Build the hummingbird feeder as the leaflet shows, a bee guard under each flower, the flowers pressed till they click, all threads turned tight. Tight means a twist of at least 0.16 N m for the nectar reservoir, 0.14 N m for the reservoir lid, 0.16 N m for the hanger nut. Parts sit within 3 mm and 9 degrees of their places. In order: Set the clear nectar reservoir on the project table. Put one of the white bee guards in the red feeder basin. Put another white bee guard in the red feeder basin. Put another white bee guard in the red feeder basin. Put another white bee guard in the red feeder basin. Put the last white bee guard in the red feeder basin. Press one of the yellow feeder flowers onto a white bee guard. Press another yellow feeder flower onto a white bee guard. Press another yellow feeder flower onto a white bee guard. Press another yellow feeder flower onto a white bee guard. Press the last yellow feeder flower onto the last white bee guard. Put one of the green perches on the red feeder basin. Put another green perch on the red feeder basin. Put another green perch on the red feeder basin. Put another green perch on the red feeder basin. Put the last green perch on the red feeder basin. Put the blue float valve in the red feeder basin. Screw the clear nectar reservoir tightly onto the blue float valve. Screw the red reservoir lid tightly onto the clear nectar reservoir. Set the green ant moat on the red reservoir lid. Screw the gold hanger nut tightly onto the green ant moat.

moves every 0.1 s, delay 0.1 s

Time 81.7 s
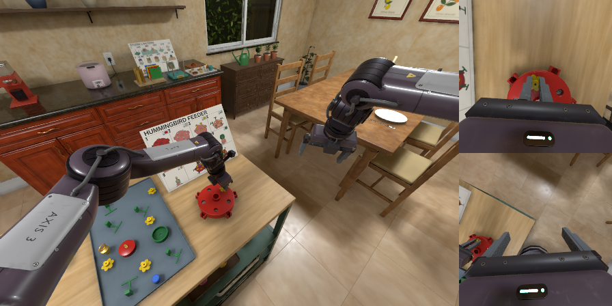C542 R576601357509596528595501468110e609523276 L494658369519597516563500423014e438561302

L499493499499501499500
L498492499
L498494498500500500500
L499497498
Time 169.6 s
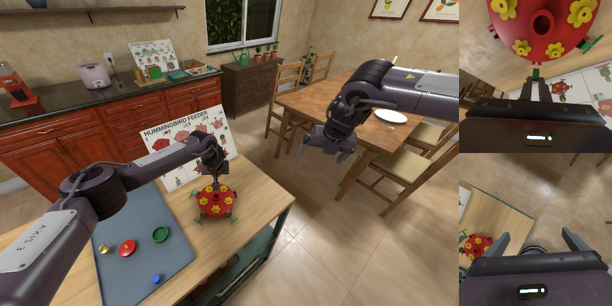C542 R576601357509596528595501468110e609523276 L484650381498590543400499497013e432572300

hold
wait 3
L499502499
L499505498500499499500
L499509498e505502500
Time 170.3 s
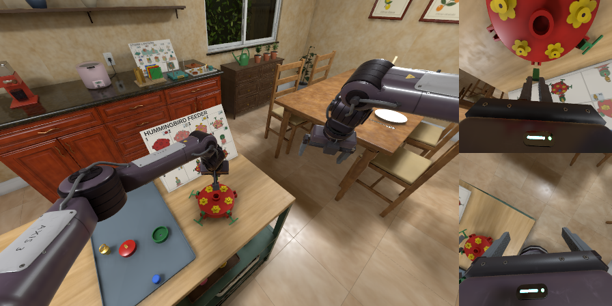C542 R576601357509596528595501468110e609523276 L484651381498590543400499497013e432573300

L499512498
L499513498
L499514498
L500510499
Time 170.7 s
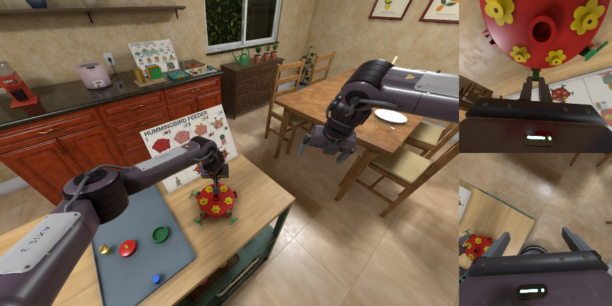C542 R576602357509596528595501468110e609523276 L484656381499590543400500496013e433574299

L500506499
L499502498
hold
hold
